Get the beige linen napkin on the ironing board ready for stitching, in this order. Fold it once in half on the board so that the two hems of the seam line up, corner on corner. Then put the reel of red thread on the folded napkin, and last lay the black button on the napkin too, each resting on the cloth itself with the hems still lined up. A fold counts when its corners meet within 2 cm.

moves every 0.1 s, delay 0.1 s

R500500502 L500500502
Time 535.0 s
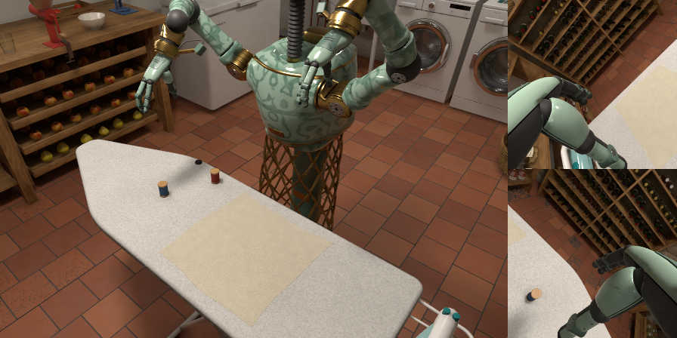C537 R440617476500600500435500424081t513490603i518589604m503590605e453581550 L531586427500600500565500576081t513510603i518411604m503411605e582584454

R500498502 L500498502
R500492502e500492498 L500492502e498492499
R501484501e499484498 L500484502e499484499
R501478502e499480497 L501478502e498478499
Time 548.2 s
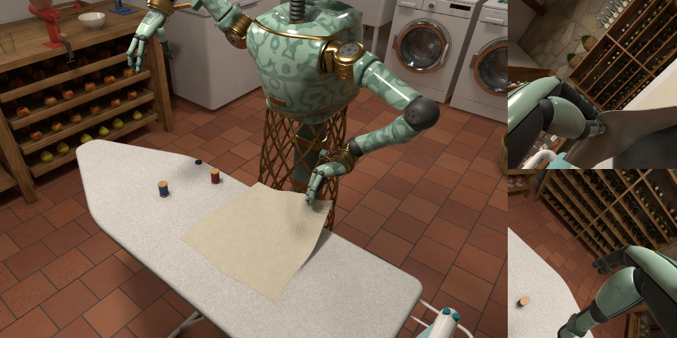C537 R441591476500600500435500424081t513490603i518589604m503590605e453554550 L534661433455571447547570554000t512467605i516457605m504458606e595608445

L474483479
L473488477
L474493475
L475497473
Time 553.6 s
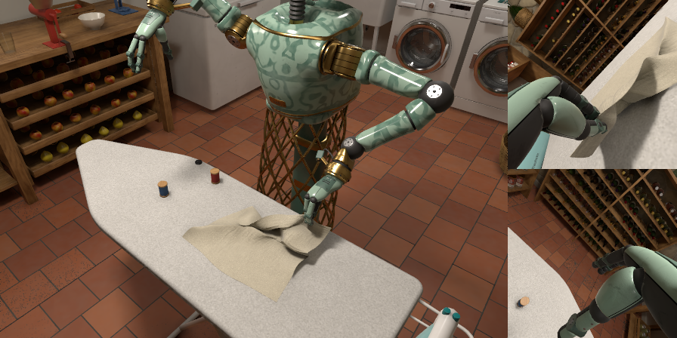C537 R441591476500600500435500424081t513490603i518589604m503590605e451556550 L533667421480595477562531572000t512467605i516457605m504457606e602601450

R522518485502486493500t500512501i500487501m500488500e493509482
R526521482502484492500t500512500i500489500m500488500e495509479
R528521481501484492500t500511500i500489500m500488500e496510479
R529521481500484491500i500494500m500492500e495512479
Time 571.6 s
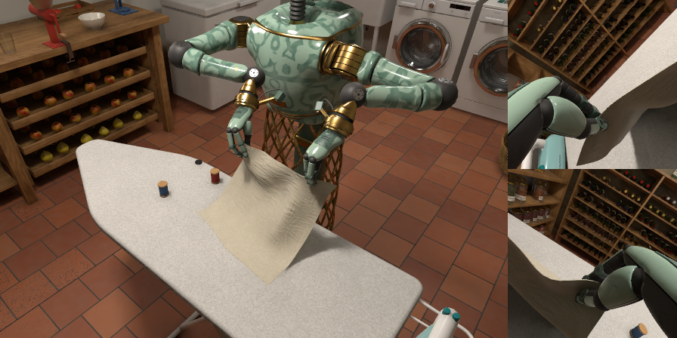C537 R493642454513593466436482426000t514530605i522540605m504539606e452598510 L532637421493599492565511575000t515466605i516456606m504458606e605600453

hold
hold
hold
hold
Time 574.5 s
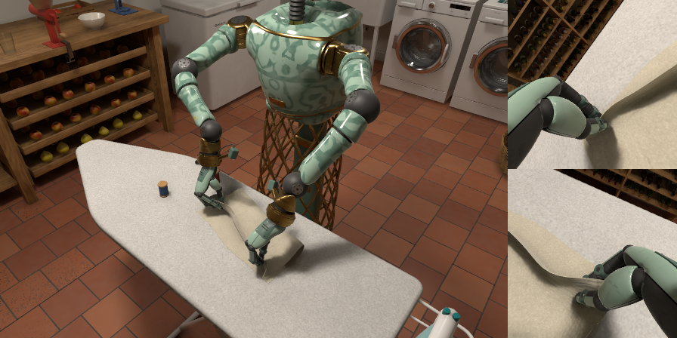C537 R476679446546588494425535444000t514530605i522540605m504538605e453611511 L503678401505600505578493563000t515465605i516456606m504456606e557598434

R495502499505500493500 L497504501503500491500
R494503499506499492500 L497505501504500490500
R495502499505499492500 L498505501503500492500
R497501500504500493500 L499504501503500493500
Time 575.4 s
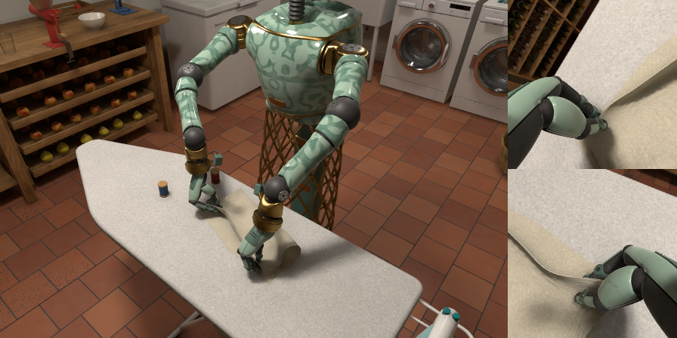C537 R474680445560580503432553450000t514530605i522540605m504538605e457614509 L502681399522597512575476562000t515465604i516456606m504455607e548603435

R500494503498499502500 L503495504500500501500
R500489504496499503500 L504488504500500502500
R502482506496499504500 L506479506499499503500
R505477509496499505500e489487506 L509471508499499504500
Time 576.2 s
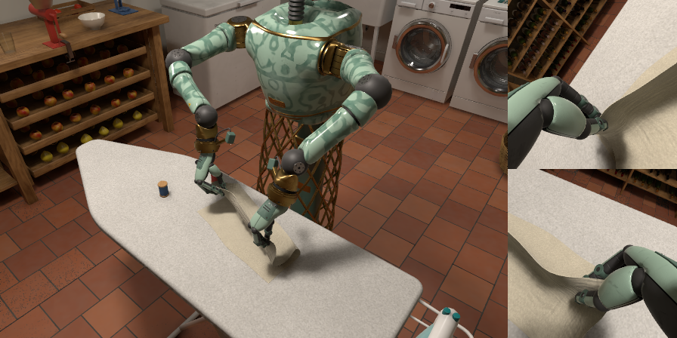C537 R479667449552586497428541444000t514530605i522540605m504538605e450605513 L508663404514598511577483562000t515465605i516456606m504457606e561589434

R521477521497499504500 L529472524500499503500
R524481523497499505500e499489500 L531476527500499503500
R526486524497499505500e501495498 L533481529500500503500
R527490525496499504500 L534487529500500503500
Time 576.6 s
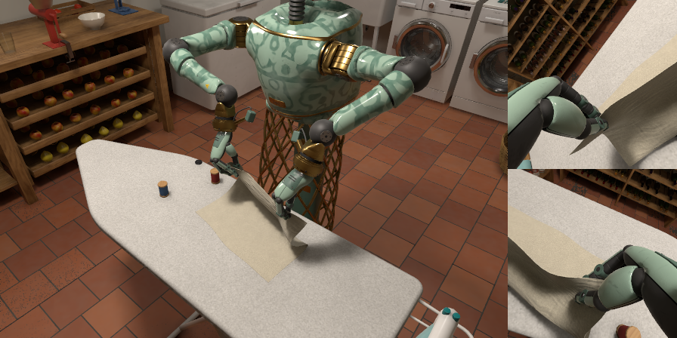C537 R489658457545589493426533442000t514530605i522540605m504538605e448598514 L520652414508599510577488563000t515466605i516456606m504458606e581582439

R525495524497498504500 L532494527500500503500
R524500522497498504500 L529500527501500503500
R521504520497499504500 L525504524501500504500e530561533
R518507519497499504500 L523507521500500504500e519549535
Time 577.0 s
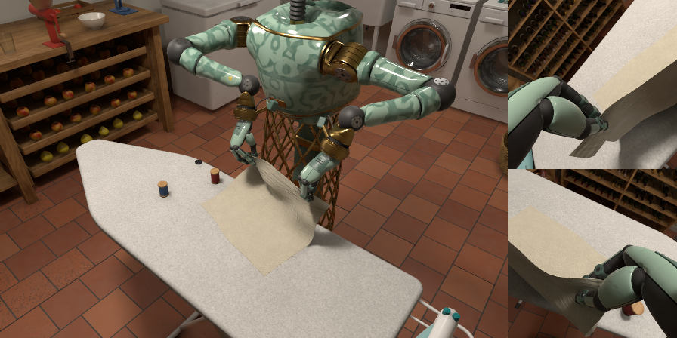C537 R500657466540591489425525439000t514530605i522540605m504538605e451597510 L533650425502599511577492563000t516466605i516456606m504458605e602599450

R514506515497499504500 L519507517500500503500e513533531
R510504511497499504500 L513505512499500502500e508522524
R505502506498499503500 L507502507499500501500
R501501503
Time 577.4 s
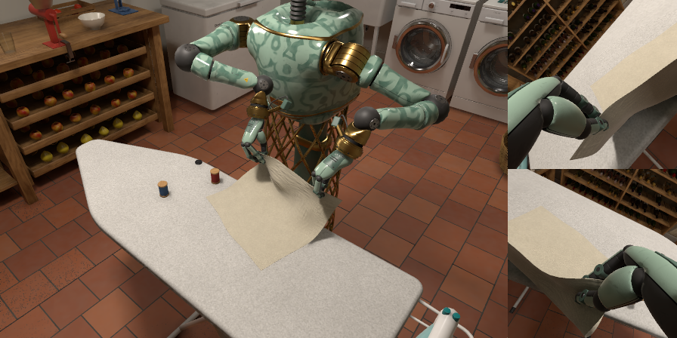C537 R505659471534593485424518438000t514530605i522540605m504538605e457599506 L541653431497599510578496563000t516466605i516456606m504458605e609616463

hold
hold
hold
hold
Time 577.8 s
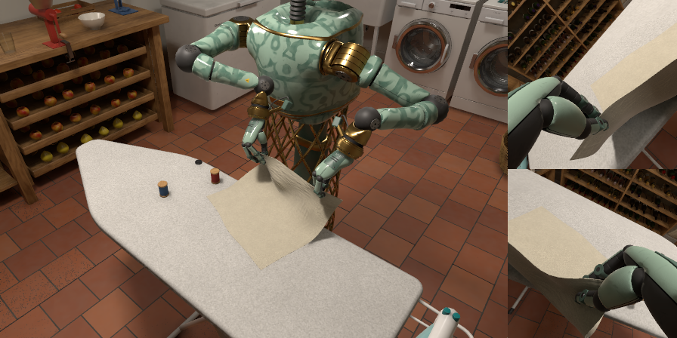C537 R505659471534593485424518438000t514530605i522540605m504538605e457599505 L541653431497599510578496563000t516466605i516456606m504458605e609616465

R498499501501501499500 L494498498500500500500
R495499500502501498500 L486498494501501499500
R491499499502501497500 L480499491501502499500
R488498498501502497500 L477500488501502499500
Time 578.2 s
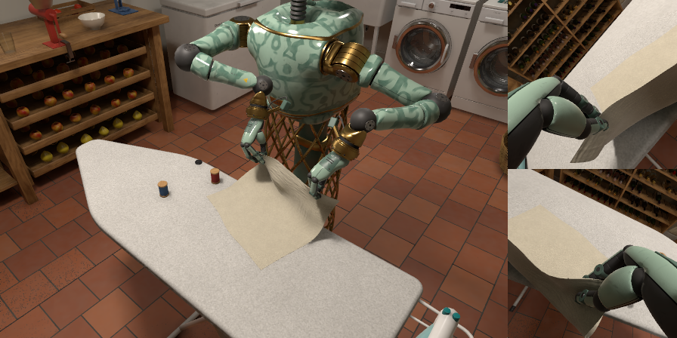C537 R504659470535593486424520439000t514530605i522540605m504538605e456599506 L537653429498599511579494562000t516466605i516456606m504458605e608613460

R487500497502502497500 L476501487
R486503496502502497500 L475503487500501499500e461439467
R484505496502502498500 L474507488500502499500
R482508495502502498500 L472511488501502499500
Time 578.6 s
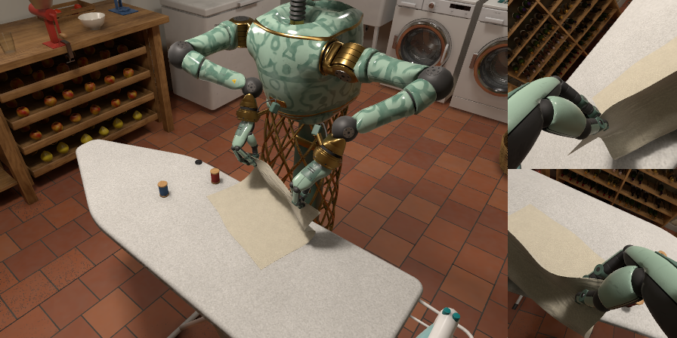C537 R498660468539591487422525442000t514530605i522540605m504538605e452599510 L526655422501599513580491559000t516466605i516456606m504458605e596590445

R481511494502502497500 L474515488501502500500
R481515493502501497500 L475518489500502500500
R483517493502501497500 L477520490500502499500
R484518494502502498500 L479522491501502499500
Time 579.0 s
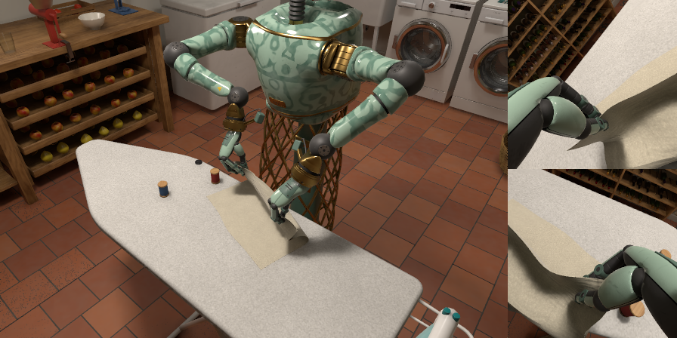C537 R490665464543590490422531445000t514530605i522540605m504538605e448600514 L515663417504599514582489557000t516466605i516456606m504458605e577583437

R485519495502502498500 L482522492e471519492
R487519496502502497500 L485522494500501500500
R490517497502502497500 L489520496501502499500
R492516498501502498500 L492517498
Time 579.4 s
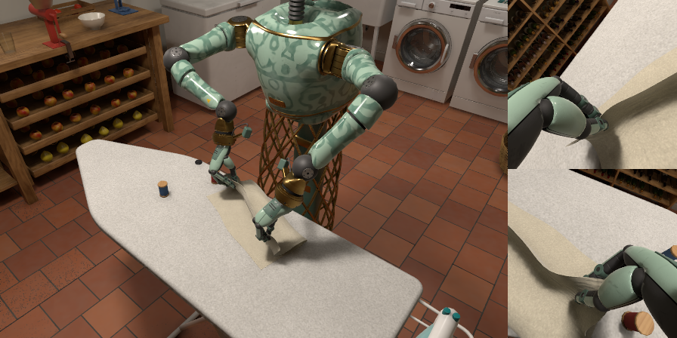C537 R484673461547588491422536449000t514530605i522540605m504538605e448604515 L507673413506599516583486554000t516466605i516456606m504458606e564589434

R494512499501502498500e501511502 L495513499500502499500
R496508501502501497500 L496508500500502499500
R498504502 L498503502
R499501502
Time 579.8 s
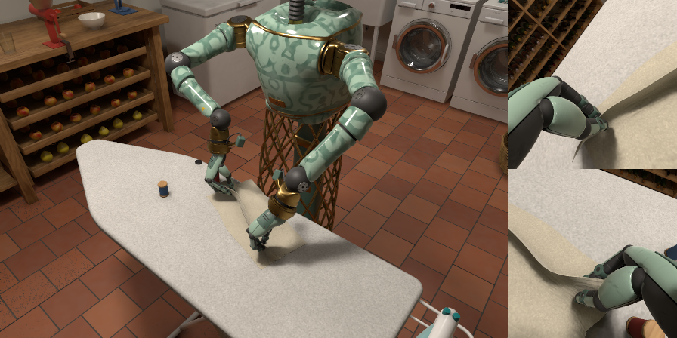C537 R482678460550586492422541452000t514530605i522540605m504538605e448608516 L505678411508598517584485551000t515466605i516456606m504458606e560596433

L501500503
R500500502500500500500
hold
hold
R498501502501500498500 L498500500502500496500
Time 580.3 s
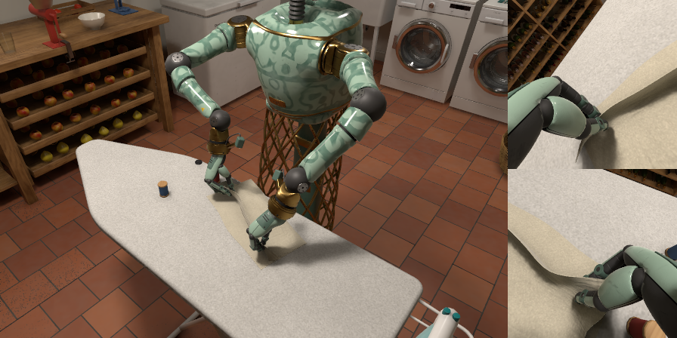C537 R482678460550586492422541453000t514530605i522540605m504538605e448608516 L505678411507598517584485551000t515466605i516456606m504458606e560596433

R496501501503500495500 L494501500504500494500
R495502499503500494500 L492502501504501494500e490518502
R495502499503500494500 L495503501504500493500e494523503
Le497518502
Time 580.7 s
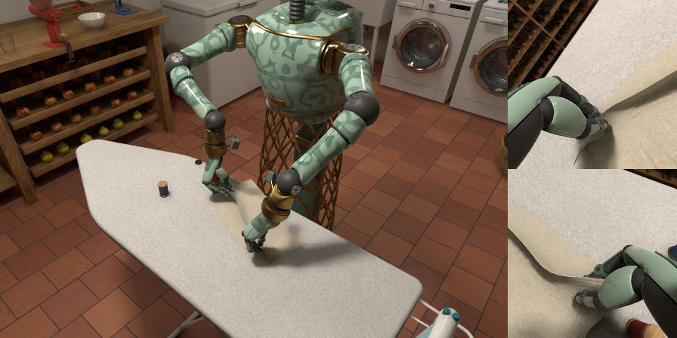C537 R481679459555584495424547454000t514530605i522540605m504538605e448609516 L502679411514597521584477550000t515466605i516456606m504457606e557600434

hold
hold
R501499502 L501499502
hold
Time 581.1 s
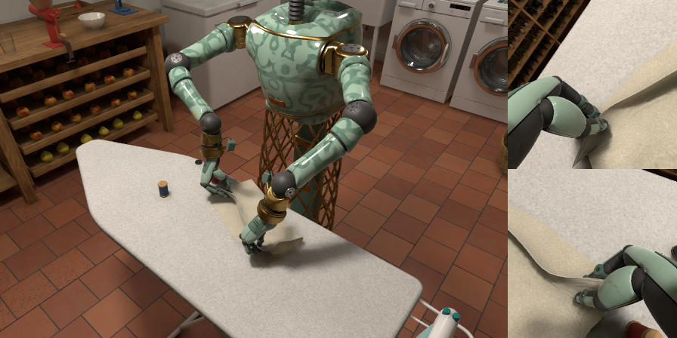C537 R480679459557582496426550455000t514530605i522540605m504538605e448609516 L502679411518596523582472550000t515465605i516456606m504457606e557604434

hold
hold
hold
hold
L500500502497500502500
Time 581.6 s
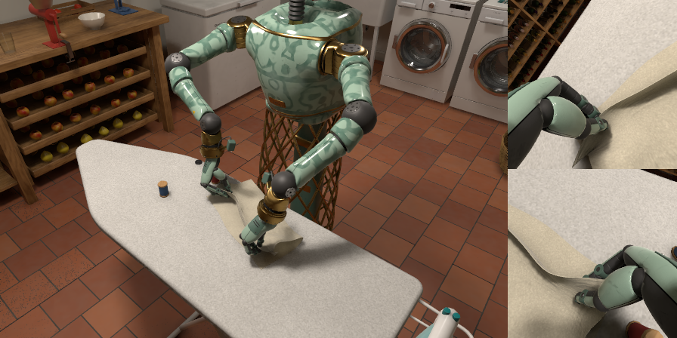C537 R480679459557582496426550455000t514530605i522540605m504538605e448609516 L502679410518596523582472550000t515465605i516456606m504457606e557604434

L500500501494500505500t499489496i501509497m500505497
L501500500492500507500t498501499i502497500m499495499
L500501500492499508500t497502500m500497499
L500501499492499508500t497511500i501488500m500489499
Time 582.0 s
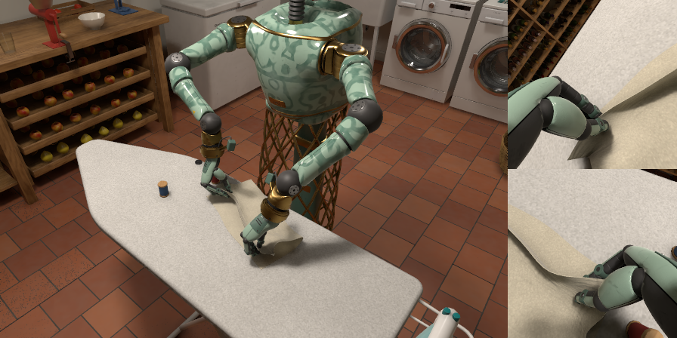C537 R480679459557582496426550455000t514530605i522540605m504538605e448609516 L502680410510598515584484552001t515468605i517455606m503453606e559603434

L499500498493499507500t498505500i500495499m500496499
L499499496494499505500t498512499i500490499m500490499
L499500495495499503500t499503500i500498500m500498500
L498500493497499502500t500509500i500490500m500491500
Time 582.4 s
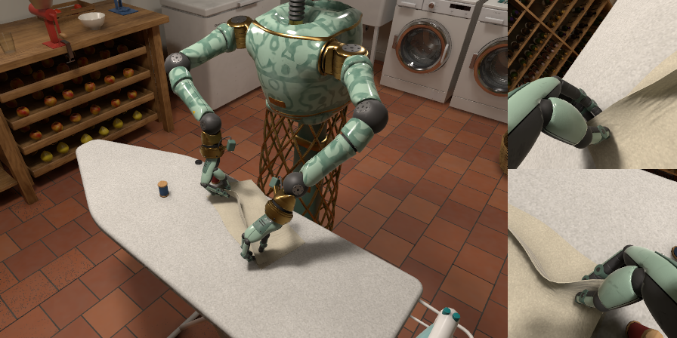C537 R480679459557582497426550455000t514530605i522540605m504538606e448609516 L501680406501600505584497554019t512477604i518446605m504445605e562603434

L498499491498499502500t500503500i500496500m500497500
L499498491499499501500t500507500i500492500m500492500
L499498492m500495500
L500494493499499500500
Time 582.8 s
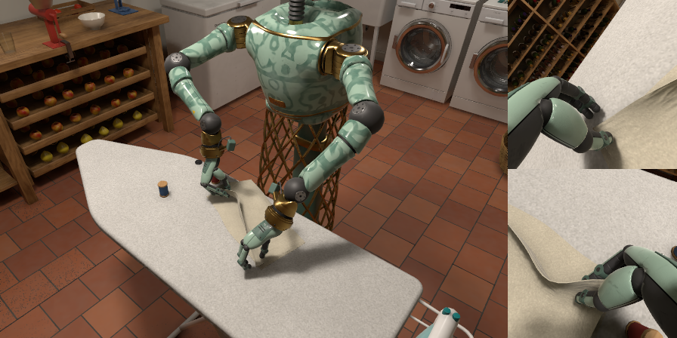C537 R480679459557582496426550455000t514530605i522540605m504538606e448609516 L500680401498600503583499555032t512483605i518438605m503438605e560604434

L501489494499498500500
L505480492500496500500
L509473490500494500500
L512471489500493500500
